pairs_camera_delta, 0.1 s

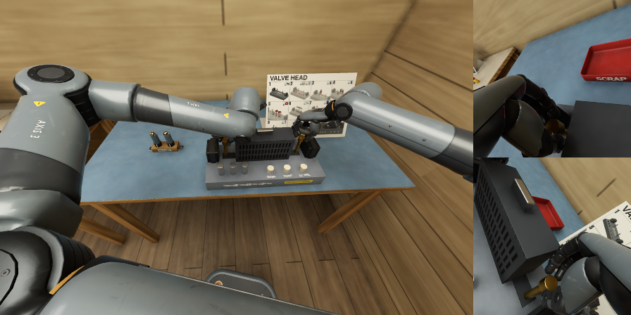R 254 -82 613, 1 66 75, -62 -59 52, 23, tips 15 29 122, 25 68 124, 6 68 123, -13 40 59. L -44 -69 605, 0 65 76, 75 50 -44, 22, tips 15 -26 123, 25 -66 125, 6 -64 123, -13 -40 60. Camera 1357, 0 -66 -75

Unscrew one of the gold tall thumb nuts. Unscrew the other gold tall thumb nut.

R: position x=-2 y=+1 z=+0 rotation rx=+0.5 ry=+15.1 rz=+17.3 grip=-3 thumb thumb_x=+1 thumb_y=+2 thumb_z=-1 index index_x=+0 index_y=+0 index_z=+0 middle middle_x=+0 middle_y=-1 middle_z=+0 ring ring_x=+0 ring_y=+0 ring_z=+0 | L: position x=-1 y=+1 z=+0 rotation rx=+0.0 ry=+15.1 rz=+17.3 grip=+1 thumb thumb_x=+0 thumb_y=+0 thumb_z=+0 index index_x=+0 index_y=+0 index_z=+0 middle middle_x=+0 middle_y=-2 middle_z=+0 ring ring_x=+0 ring_y=+0 ring_z=+0
